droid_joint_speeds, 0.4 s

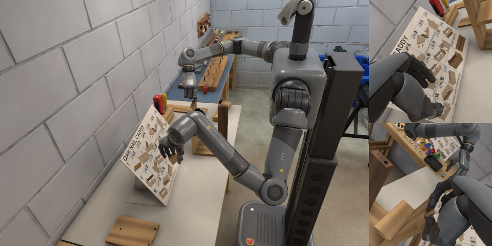R joints 68 60 -64 93 -55 67 113, 489 -36 292, -1 10 -100, -24 97 10, 6, tips 17 30 107, 25 62 109, 6 44 73, -13 40 65. L joints 4 37 16 128 63 -96 -17, 476 320 237, 0 0 -100, -76 65 0, 41, tips 17 -18 123, 26 -75 125, 6 -75 125, -15 -75 121. Torso joints 758. Base. Camera 189 993 892, 27 -78 -57, -96 -27 -8

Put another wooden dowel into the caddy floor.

[0.07, 0.02, 0.03, 0.00, 0.03, 0.06, 0.06, 0.93, 0.000, 0.000, 0.000, 0.000, 0.000, 0.000, 0.000, 0.000, 0.000, 0.000, 0.000, 0.000, 0.00, 0.00, 0.00, 0.00, 0.00, 0.00, 0.00, 0.57, 0.000, 0.000, 0.000, 0.000, 0.000, 0.000, 0.000, 0.000, 0.000, 0.000, 0.000, 0.000, 0.000, 0.000, 0.000, 0.000]
